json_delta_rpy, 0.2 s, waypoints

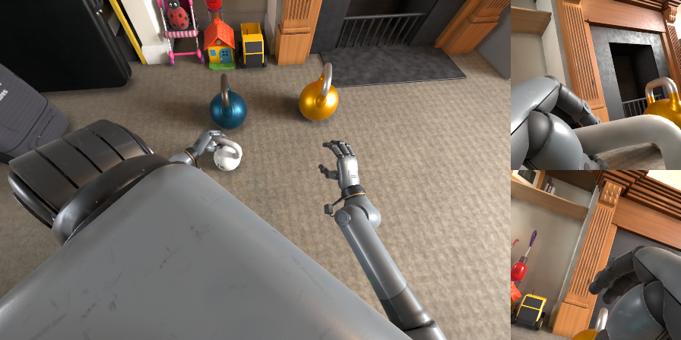R 521 81 322, 38 74 -55, 58 27 77, 61, tips 17 8 123, 27 85 125, 6 86 124, -16 86 121. L 416 478 178, 77 -29 -56, -63 -30 -71, 8, tips 11 -29 122, 25 -59 125, 6 -49 122, -13 -52 121. Camera 99 40 902, 36 29 -89, 63 -77 0

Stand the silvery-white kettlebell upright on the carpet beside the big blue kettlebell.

{"right": {"position": {"x": 0.0, "y": 0.3, "z": 0.6}, "rotation": {"roll": 0.0, "pitch": 0.0, "yaw": 0.1}, "thumb": {"thumb_x": 0.1, "thumb_y": -0.3, "thumb_z": 0.0}, "index": {"index_x": 0.4, "index_y": 0.2, "index_z": 0.0}, "middle": {"middle_x": 0.0, "middle_y": 0.7, "middle_z": 0.0}, "ring": {"ring_x": -0.5, "ring_y": 0.2, "ring_z": 0.0}}, "left": {"position": {"x": -2.7, "y": 0.2, "z": -2.0}, "rotation": {"roll": 0.1, "pitch": 0.4, "yaw": 0.1}, "grip": 0.28, "thumb": {"thumb_x": 3.0, "thumb_y": 11.0, "thumb_z": 0.0}, "index": {"index_x": 1.0, "index_y": -12.0, "index_z": -1.0}, "middle": {"middle_x": 0.0, "middle_y": -19.0, "middle_z": 2.0}, "ring": {"ring_x": -1.0, "ring_y": -14.0, "ring_z": 0.0}}}
